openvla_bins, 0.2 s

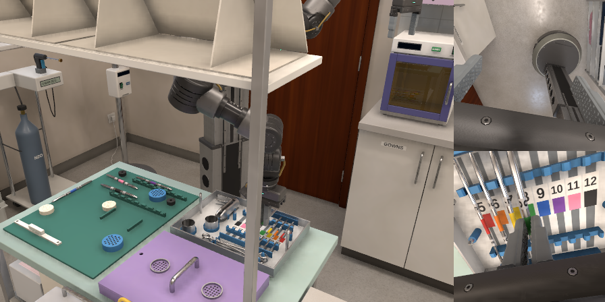R 108 204 1216, -1 90 44, -85 -24 48, 7. L 628 -425 1483, -1 90 43, -83 23 -51, 110. Base. Camera 760, 1 -90 -43

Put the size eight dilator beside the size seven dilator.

128 130 129 128 128 128 0 128 128 128 128 128 128 255 128 128 128
